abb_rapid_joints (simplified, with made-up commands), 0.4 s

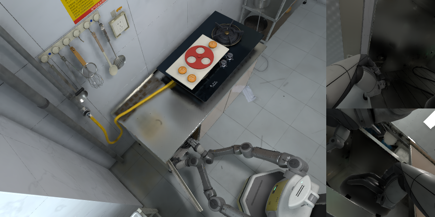R joints 50 14 -69 37 -77 -72 139, 844 -92 60, 97 -19 -15, 15 -2 99, 31, tips 15 31 132, 21 76 135, 5 78 135, -11 74 132. L joints 59 14 -57 54 -2 -73 149, 889 109 45, 71 -21 -67, -28 -96 0, 2, tips 18 -44 130, 16 -76 135, 7 -47 75, -11 -44 67. Torso joints 57. Base. Camera 573 388 1953, 31 -31 -90, -85 -52 -11
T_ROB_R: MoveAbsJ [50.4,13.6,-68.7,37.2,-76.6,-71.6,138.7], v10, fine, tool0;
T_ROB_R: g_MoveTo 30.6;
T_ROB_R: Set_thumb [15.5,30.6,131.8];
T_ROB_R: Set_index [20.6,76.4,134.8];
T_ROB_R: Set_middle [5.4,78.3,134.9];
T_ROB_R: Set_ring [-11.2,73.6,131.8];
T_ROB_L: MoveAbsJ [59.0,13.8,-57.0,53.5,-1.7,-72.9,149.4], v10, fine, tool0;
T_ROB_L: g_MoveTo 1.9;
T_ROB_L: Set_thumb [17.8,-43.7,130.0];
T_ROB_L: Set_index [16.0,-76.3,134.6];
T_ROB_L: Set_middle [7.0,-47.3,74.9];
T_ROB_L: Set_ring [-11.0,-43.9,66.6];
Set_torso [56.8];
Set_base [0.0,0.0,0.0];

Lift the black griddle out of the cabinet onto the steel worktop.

T_ROB_R: MoveAbsJ [49.8,14.5,-67.1,40.6,-74.1,-69.5,135.1], v40, fine, tool0;
T_ROB_R: g_MoveTo 10.2;
T_ROB_R: Set_thumb [20.0,76.4,107.9];
T_ROB_R: Set_index [21.8,41.8,121.3];
T_ROB_R: Set_middle [6.2,61.2,129.4];
T_ROB_R: Set_ring [-11.2,62.1,127.8];
T_ROB_L: MoveAbsJ [49.9,21.5,-54.9,80.8,-9.8,-85.2,152.1], v300, fine, tool0;
T_ROB_L: g_MoveTo 0.0;
T_ROB_L: Set_thumb [21.0,-79.5,108.7];
T_ROB_L: Set_index [29.5,-16.0,97.0];
T_ROB_L: Set_middle [7.0,-47.3,70.9];
T_ROB_L: Set_ring [-11.0,-45.5,61.7];
